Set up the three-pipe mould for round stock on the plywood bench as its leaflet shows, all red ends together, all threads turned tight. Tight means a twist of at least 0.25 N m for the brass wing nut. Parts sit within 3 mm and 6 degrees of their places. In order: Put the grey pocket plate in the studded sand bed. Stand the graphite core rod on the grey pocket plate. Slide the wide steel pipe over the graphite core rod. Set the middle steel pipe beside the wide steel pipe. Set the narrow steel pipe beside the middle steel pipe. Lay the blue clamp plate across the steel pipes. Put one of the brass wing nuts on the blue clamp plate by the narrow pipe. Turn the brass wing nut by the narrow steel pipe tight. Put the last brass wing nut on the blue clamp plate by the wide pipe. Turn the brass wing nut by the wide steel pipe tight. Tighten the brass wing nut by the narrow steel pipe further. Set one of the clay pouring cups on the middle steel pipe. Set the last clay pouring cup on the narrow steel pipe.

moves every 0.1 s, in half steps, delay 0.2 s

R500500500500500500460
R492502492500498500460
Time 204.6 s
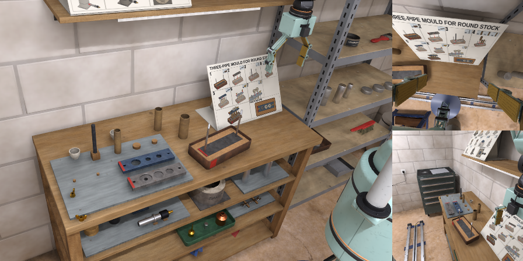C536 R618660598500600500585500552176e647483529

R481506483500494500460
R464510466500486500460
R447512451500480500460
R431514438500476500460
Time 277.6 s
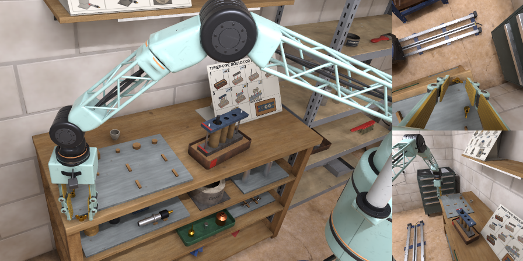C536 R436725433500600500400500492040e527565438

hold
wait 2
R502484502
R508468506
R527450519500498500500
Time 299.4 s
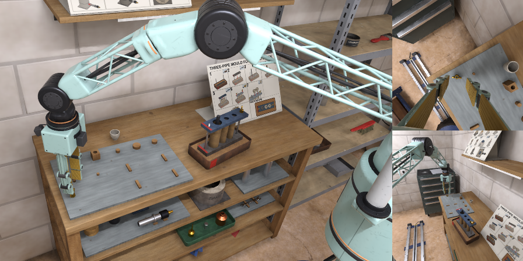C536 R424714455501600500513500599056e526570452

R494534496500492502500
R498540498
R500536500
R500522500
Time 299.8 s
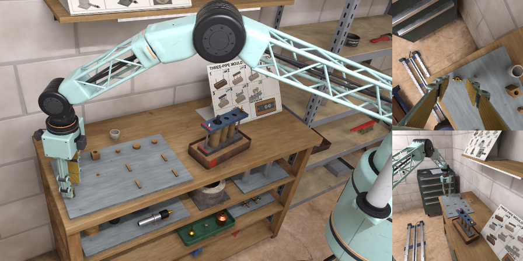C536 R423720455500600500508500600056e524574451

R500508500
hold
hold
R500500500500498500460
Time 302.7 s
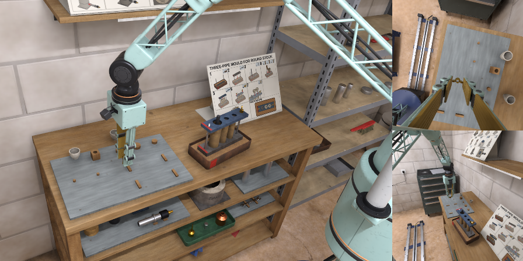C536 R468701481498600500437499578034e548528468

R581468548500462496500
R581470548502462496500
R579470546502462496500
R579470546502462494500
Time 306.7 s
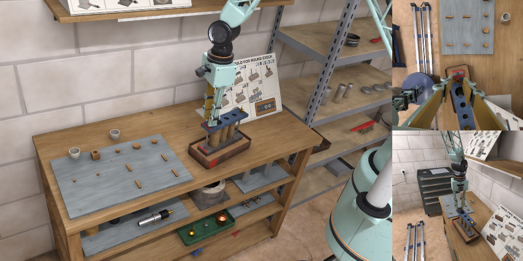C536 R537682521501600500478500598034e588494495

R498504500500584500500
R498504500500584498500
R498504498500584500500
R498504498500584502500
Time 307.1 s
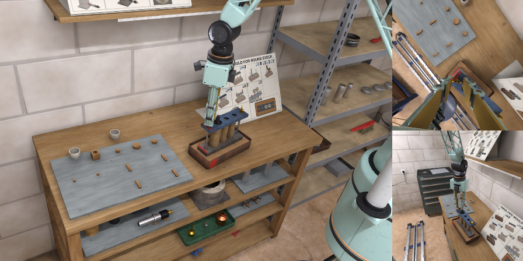C536 R537682521501600500538500593034e588494495

R498504500500568502500
R498504500500536500500
hold
hold
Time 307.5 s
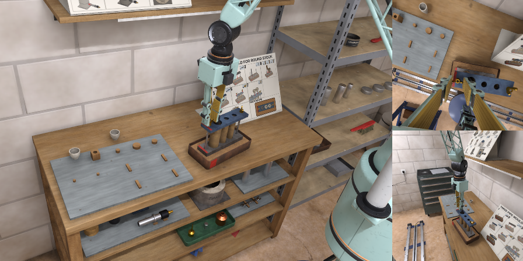C536 R537682521500600500575500566034e588494495

R498504500500500500510
R498504500500500500505
hold
hold
R500500498
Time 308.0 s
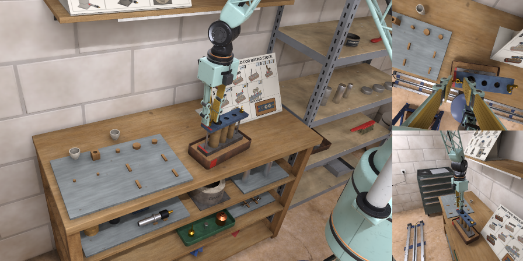C536 R537682521501600500576500565040e588495495

R509498489
R517500481
R523500477
R523500477
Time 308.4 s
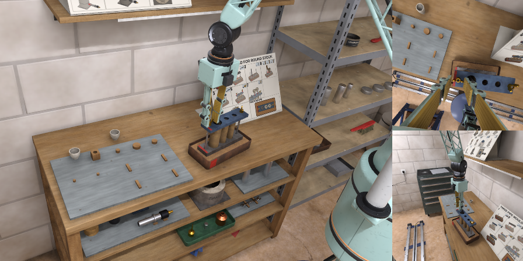C536 R539683519500600500576500565040e588494494

R515500485
hold
hold
R500500500498500500460
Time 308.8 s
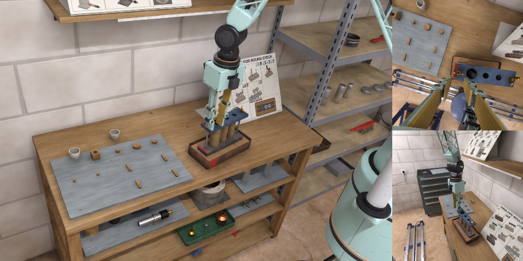C536 R542683516500600501576500565040e589492492

hold
hold
hold
hold
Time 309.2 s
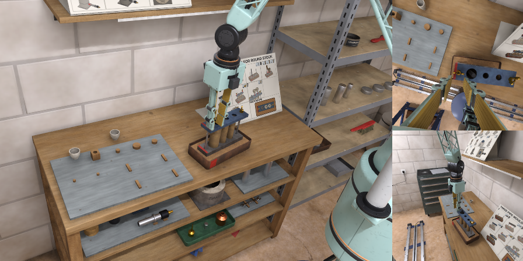C536 R542683516500600500576500565025e589492492

hold
hold
R490500493
R479500485
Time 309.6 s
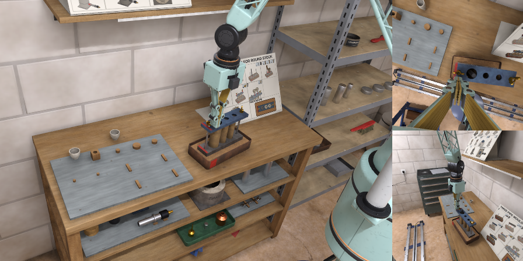C536 R542683516500600500576500565000e589492492

R471500486
R470500496
R459502524500500500500
R451500549
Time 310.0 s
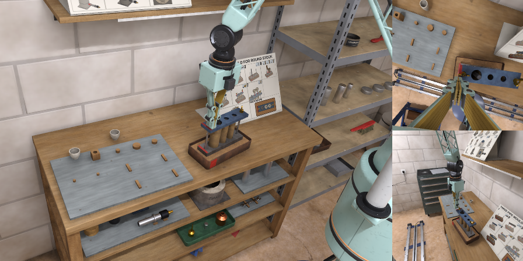C536 R537683514500600500576500565000e587494490

R463500554
R490500541
R516500531
R528500531
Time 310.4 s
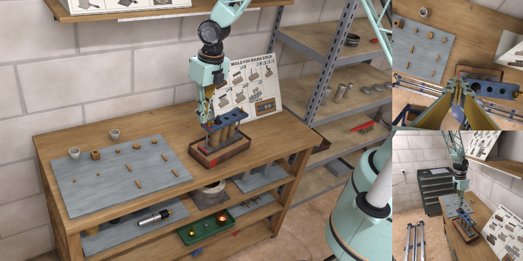C536 R530683523501600499576500565000e584497495

R525488521
R512474505
R515478475
R527492446
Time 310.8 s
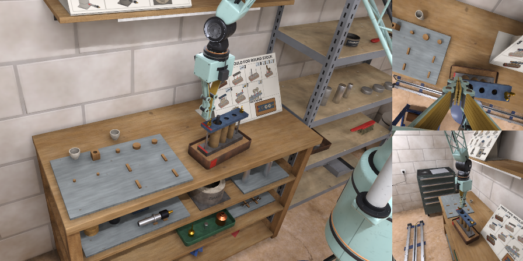C536 R534680527500600499576501565000e589495497

R534500432
R534500432
R522514457
R505526486
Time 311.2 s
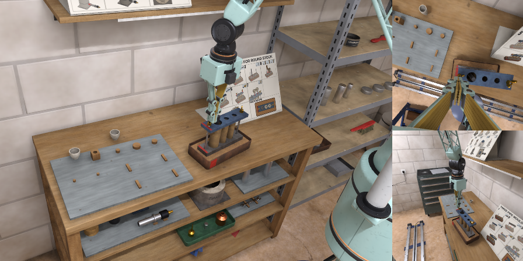C536 R540679514499600501576500565000e591490490

R482524505
R460508510
R447500529
R443500553
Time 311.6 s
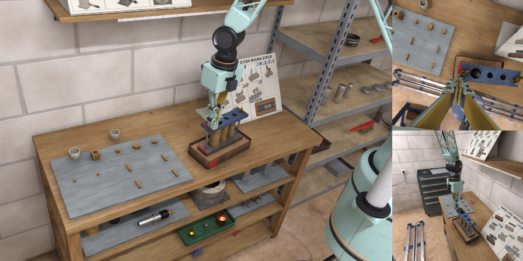C536 R538683513500600500576500565000e587493490

R461502556
R490500541
R516500531
R530498530
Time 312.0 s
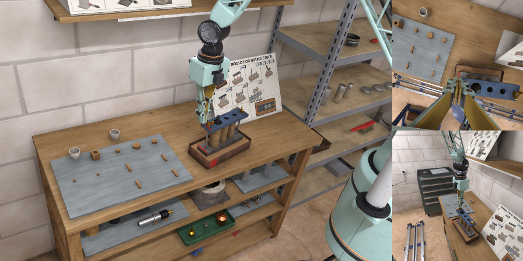C536 R530683523501600499576500565000e584498496

R525488521
R512474507
R515478475
R527492446
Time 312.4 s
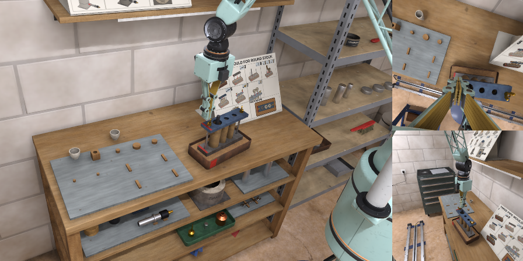C536 R534680527500600499576501565000e589495498

R534500430
R534502432
R522514457
R505524486
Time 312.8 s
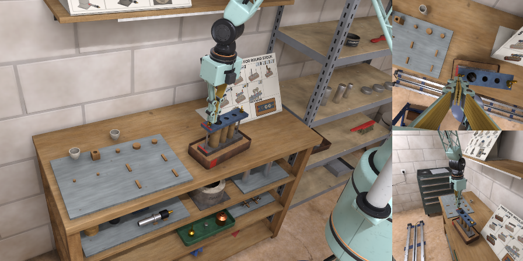C536 R540679514499600501576500565000e591490490

R482522503
R460510510
R448500531
R445500553
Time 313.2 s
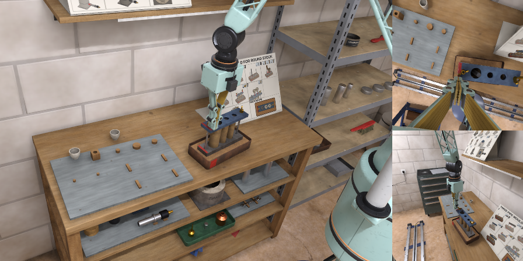C536 R537683513500600500576500565000e587494490

R461500556
R490502541
R516500531
R528498531
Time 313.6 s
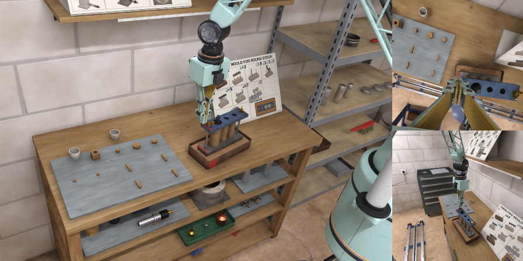C536 R530683523501600499576500565000e584498496

R523486523
R512474507
R517478473
R527494446
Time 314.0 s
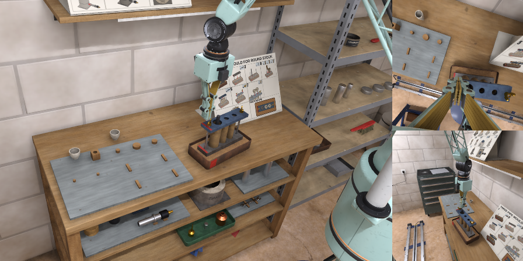C536 R534680527500600499576501565000e588495498

R534500432
R534500432
R522512457
R507526484
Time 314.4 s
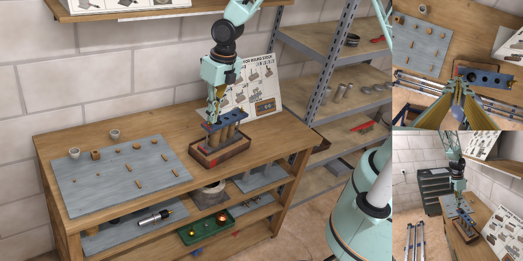C536 R540679515499600501576500565000e591491490

R500524500
hold
hold
hold
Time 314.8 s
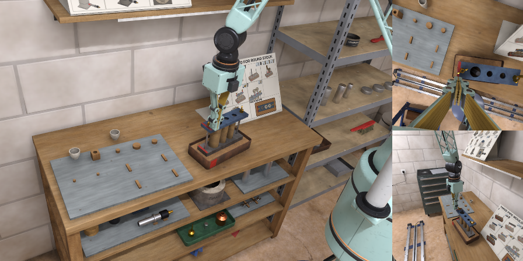C536 R541683512500600500576500565000e588492490

R478502505
R458500510
R444502533
R445500553
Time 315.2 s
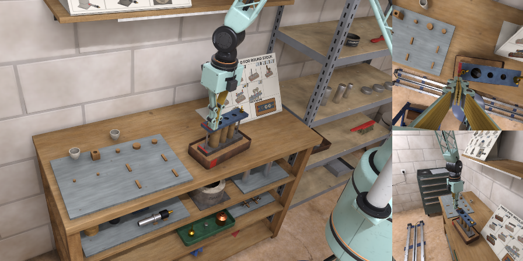C536 R537683513500600500576500565000e587494490

R463500554
R492502540
R518498531
R530498530
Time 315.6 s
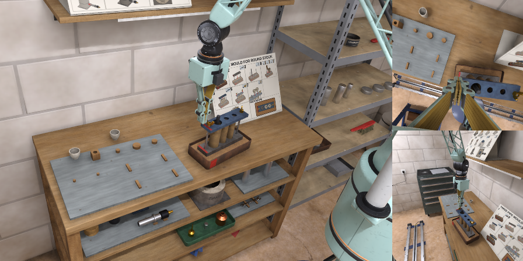C536 R530683523501600499576500565000e584498496

R523486521
R512474503
R516478471
R529492444
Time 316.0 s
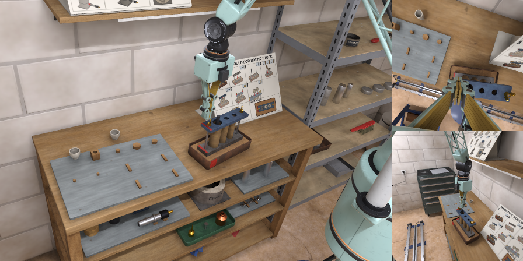C536 R534680527500600499576501565000e588495498

R532500432
R532502434
R520516459
R503526488
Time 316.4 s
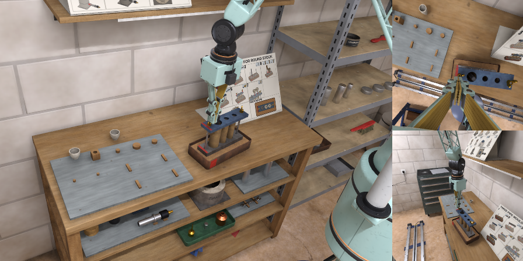C536 R540680514500600501576500565000e591491490

R478522505
R459508512
R448500531
R445500555
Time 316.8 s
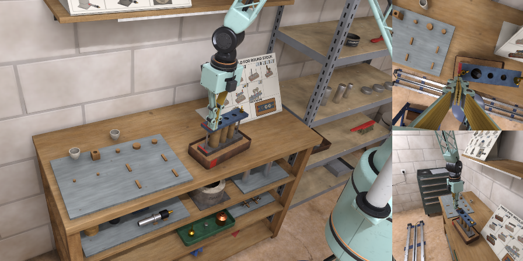C536 R537683513500600500576500565000e586494490

R463500554
R492500538
R518500531
R530498530
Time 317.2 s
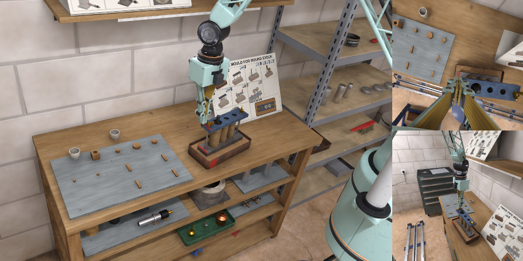C536 R530683523501600499576500565000e584498496

R523486521
R512474503
R516478471
R529494444
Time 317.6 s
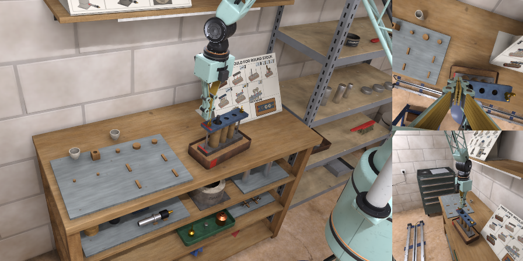C536 R534680527500600499576501565000e588495498

R534500432
R532502434
R520514459
R501526488
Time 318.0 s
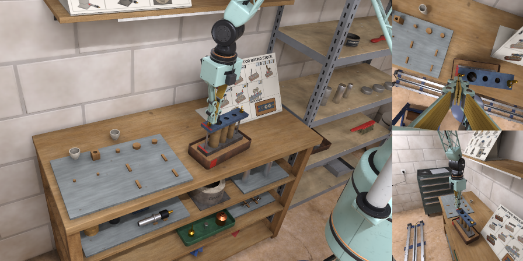C536 R540680514499600501576500565000e590491490

R478522505
R459508512
R448500533
R445500555
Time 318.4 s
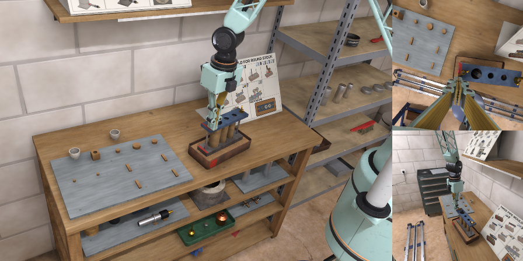C536 R537683513500600500576500565000e586494490

R465500554
R494500538
R518500531
R528498531
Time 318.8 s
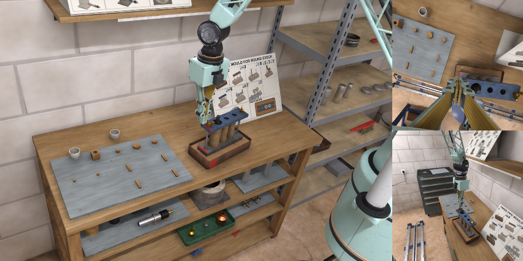C536 R530683523501600499576500565000e584498496

R523486521
R512474503
R516478471
R527494444
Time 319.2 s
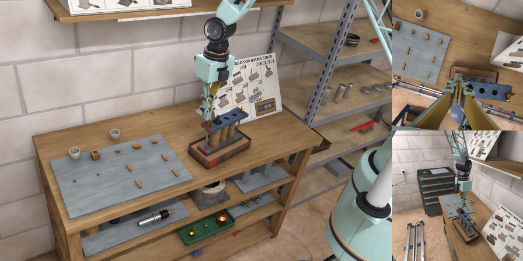C536 R534681527500600499576501565000e588495498

R534500432
R532502434
R520514459
R505526486
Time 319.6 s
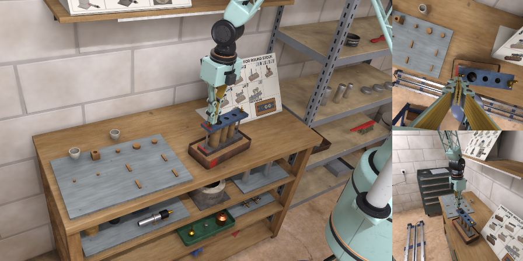C536 R540680514499600501576500565000e590491490

R500522502
R500508502
hold
hold
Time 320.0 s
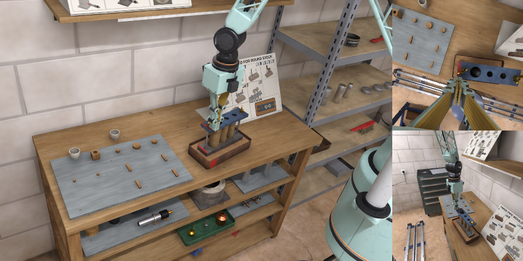C536 R541683513500600500576500565000e588493490

R480502503
R458500510
R444500533
R445500555
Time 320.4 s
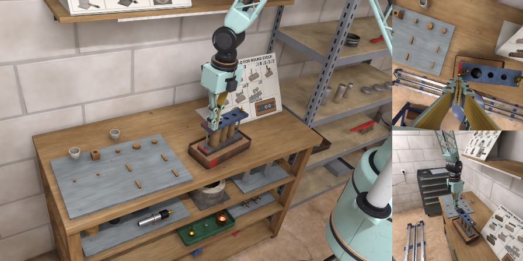C536 R537684513500600500576500565000e586494491

R465500554
R492502538
R518500531
R530498530
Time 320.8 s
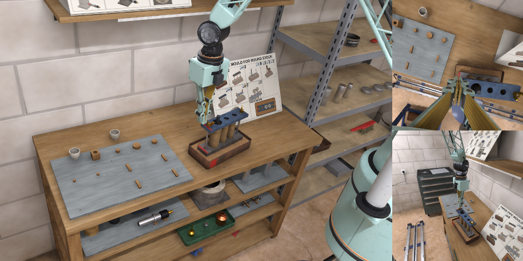C536 R530684523501600499576500565000e584498496

R523486521
R512474503
R516478471
R529494444
